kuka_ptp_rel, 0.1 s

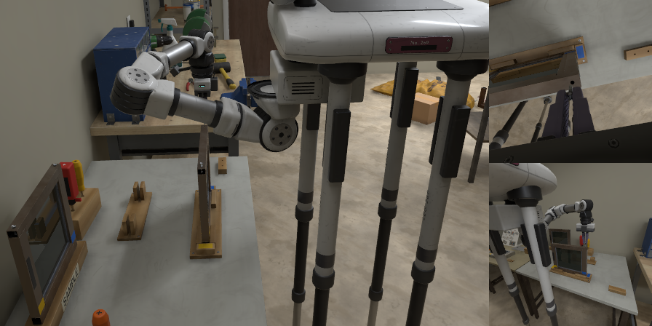R joints -16 109 68 131 62 94 -119, 425 -263 312, 0 1 -100, -1 -100 -1, 8. Torso joints 671. Base. Camera 365 1150 852, -4 -89 -45, -100 5 -1

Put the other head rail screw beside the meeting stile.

PTP_REL {A1 0.35, A2 0.15, A3 0.56, A4 -0.16, A5 0.23, A6 -0.12, A7 -0.28}
GRIP(0.0)
